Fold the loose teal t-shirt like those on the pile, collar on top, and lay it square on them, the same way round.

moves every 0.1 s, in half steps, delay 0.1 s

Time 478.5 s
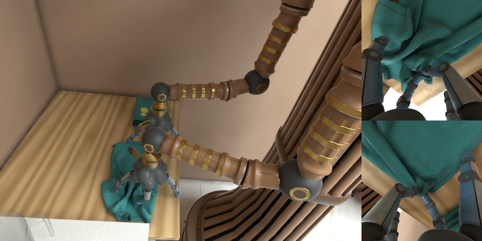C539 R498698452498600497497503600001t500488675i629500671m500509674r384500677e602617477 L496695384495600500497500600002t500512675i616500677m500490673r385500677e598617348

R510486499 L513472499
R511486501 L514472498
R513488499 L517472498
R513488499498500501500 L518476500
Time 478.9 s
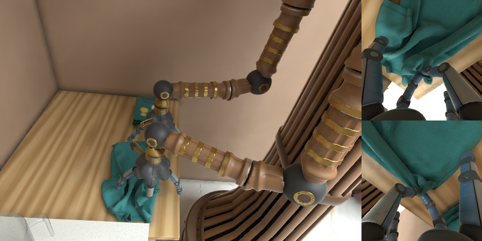C539 R500695452497600497497503600001t500488675i629500671m500509674r384500677e604617477 L499689384494600500497500600002t500512675i616500677m500490673r385500677e600616345

R513490499500500503500 L521482500498500501500
R516490500500500503500 L526486499500500503500
R518492500500500503500 L531488499500500503500
R520492501500500503500 L537490500501500504500
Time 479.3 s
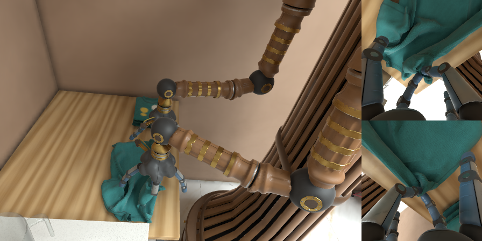C539 R503693452496600496497504600001t500488675i629500671m500509674r384500677e608617479 L503685383493600500497500600002t500512675i616500677m500490673r385500677e604615339

R520494501500500503500 L540492500500500506500
R521494500500500503500 L543494500500500506500
R521494500500500503500 L545494500500500506500e526486453
R523496501500500503500 L545496500500500506500e523486453
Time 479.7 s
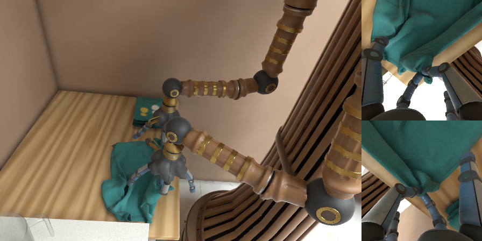C539 R507691451493600496497504600001t500488675i629500671m500509674r384500677e613617480 L512684383489599499497500600002t500512675i616500677m500490673r385500677e610613329

R523498501500500506500 L544498501501500504500
R521500500 L541500501501500504500
R521500500500500503500 L538502501501500504500
R520502501500500503500 L537506502500500503500
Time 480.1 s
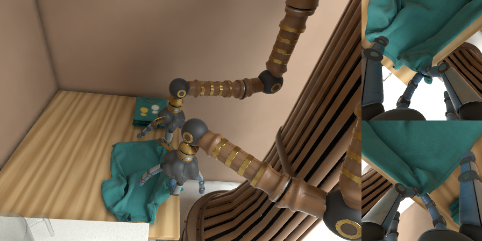C539 R511691451490599496497504600001t500488675i629500671m500509674r384500677e619617482 L521684383484599499497500600002t500512675i616500677m500490673r385500677e616610321

R520502501500500503500 L534510502500500503500
R518502500500500503500 L535512501500500503500e516486473
R517504501500500503500 L534514502501500504500
R517504501500500503500 L530514501500500503500
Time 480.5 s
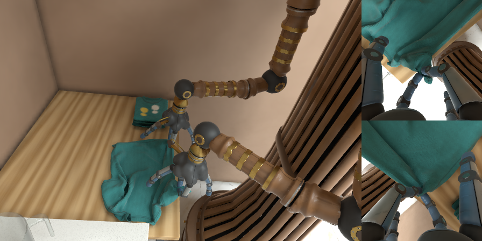C539 R515692451488599496497504600001t500488675i629500671m500509674r384500677e624617484 L528686384482598499497500600002t500512675i616500677m500490673r385500677e620607316

R516502500500500503500 L528514502500500503500
R514502501500500503500 L525514502500502503500
R513504502 L523514501500500503500
R510504499 L517510501
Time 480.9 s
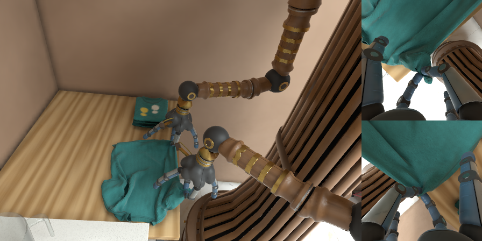C539 R518693451487599496497504600001t500488675i629500671m500509674r384500677e627616485 L533689384479598499497500600002t500512675i616500677m500490673r385500677e623605313

hold
hold
L503498500
hold
hold
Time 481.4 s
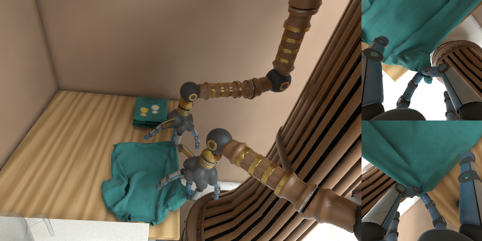C539 R519693451487599496497504600001t500488675i629500671m500509674r384500677e627616485 L535690384479598499497500600002t500512675i616500677m500490673r385500677e623605313

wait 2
R503500503500500503500 L507500502500500503500
R504502502 L510502502
R506502500 L514504504500502503500e501494489
R506502500500502503500 L517504504500502503500e502494487
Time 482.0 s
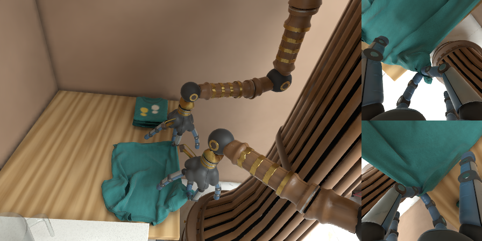C539 R519694451486599496497504600001t500488675i629500671m500509674r384500677e628616486 L536691384478598499497500600002t500512675i616500677m500490673r385500677e624604312

R507502502 L518506503500500503500e506494489
R507502502 L518506503500500503500
R506502500500500503500 L520506504500500506500
R506504500 L520506504
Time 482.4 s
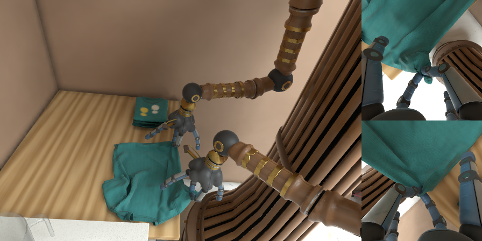C539 R520694451484599496497504600001t500488675i629500671m500509674r384500677e630616486 L539692385476597499497500600002t500512675i616500677m500490673r385500677e626603310

R507502502500500503500 L518504503500500503500
R504502502 L517504504500500503500
R504502502 L514504504500500503500
R504502502500500503500 L513504502500502503500
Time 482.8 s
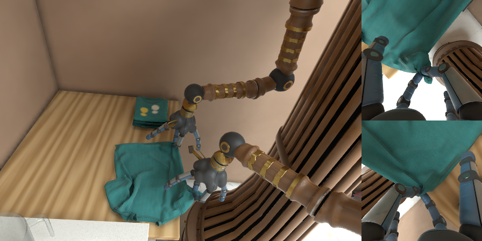C539 R521695451483598496497504600001t500488675i629500671m500509674r384500677e631616487 L543693385473596499497500600002t500512675i616500677m500490673r385500677e627602309

hold
hold
hold
R500498500500500497500 L497492500
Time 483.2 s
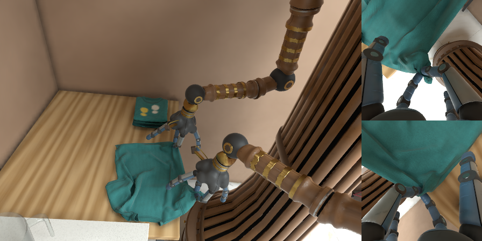C539 R521695451482598496497504600001t500488675i629500671m500509674r384500677e632615487 L544694385472596499498500600002t500512675i616500677m500490673r385500677e628601308

R497496500 L492486499500498497500
R496494501500500497500 L489484499500498494500
R496494501500500497500 L489482499500500494500e487504503
R494494500500500497500 L486482499499500496500e486504502
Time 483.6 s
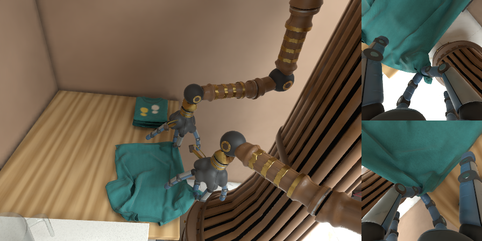C539 R520695451484599496497504600001t500488675i629500671m500509674r384500677e630616486 L542691385475597500497500600002t500512675i616500677m500490673r385500677e627602309

R494494500502500496500 L485482498499500496500e488508508
R493494501500500494500 L482482497500500494500e489510512
R493494501 L479480497500498494500e488510513
R492494499499500496500 L479482497499498493500
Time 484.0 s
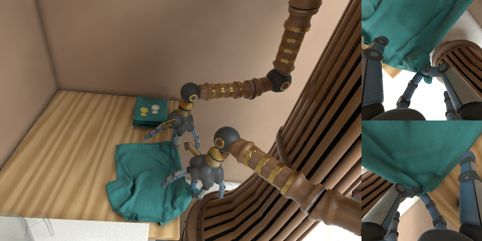C539 R518694451487599496498503600001t500488675i629500671m500509674r384500677e626616485 L538687385478598500497500600002t500512675i616500677m500490673r385500677e624604311

R492496499500500494500 L477484499499500493500
R489496499500500494500 L476486500499500493500
R489498499 L473488497499500493500
R489498499502500496500 L470490497499500493500
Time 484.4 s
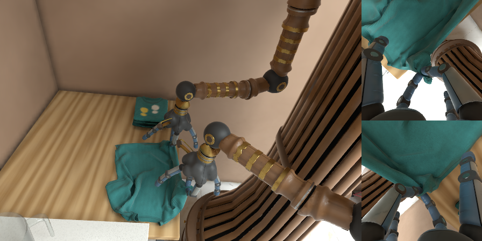C539 R516693451491599496498504600001t500488675i629500671m500509674r384500677e622617483 L532684384484599499497500600002t500512675i616500677m500490673r385500677e620607316

R490496501500500494500 L469490498501500492500
R487496501 L466490498501500492500e471516528
R487498501499498496500 L466492495501500492500
R486498499500498494500 L468494496499500490500
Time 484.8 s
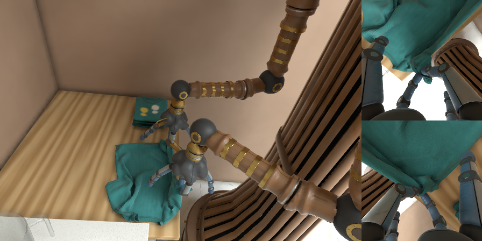C539 R513693451494600496497504600001t500488675i629500671m500509674r384500677e617617482 L525683383490600500497500600002t500512675i616500677m500490673r385500677e615610322

R486498499502500496500 L466494498499498493500
R489500499500500497500 L468496496498498494500
R489500499500500497500 L470500497499500496500
R489500499 L472506498500500497500
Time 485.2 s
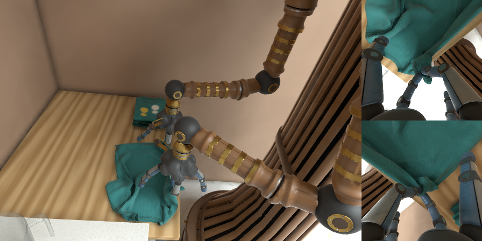C539 R510693450497600496497503600001t500488675i629500671m500509674r384500677e612617480 L518682382496600499497500600002t500512675i616500677m500490673r385500677e610613331

R489502499500500497500 L470512497
R489504499 L472516495499500498500
R489504499 L475518496
R492506499500500497500 L477518499500500500500
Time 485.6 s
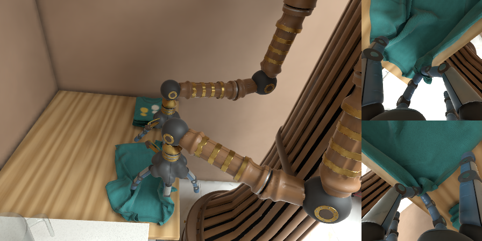C539 R507694450499600497497503600001t500488675i629500671m500509674r384500677e608617479 L511685381499600500497500600002t500512675i616500677m500490673r385500677e606615337

R492506499 L480518496500500500500
R493506498 L485516498
R494506500500500500500 L490514498499500498500e485502510
R494504500 L492514499
